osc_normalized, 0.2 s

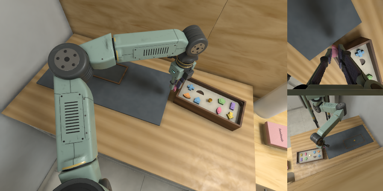R 730 -116 108, 0 0 -100, 79 -61 -1, 18. Base. Camera 321 -78 660, 48 12 -87, 33 -94 5

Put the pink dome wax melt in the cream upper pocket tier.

[0.120, -0.302, 0.034, 0.000, 0.001, 0.327, 0.99, 0.000, 0.000, 0.000]
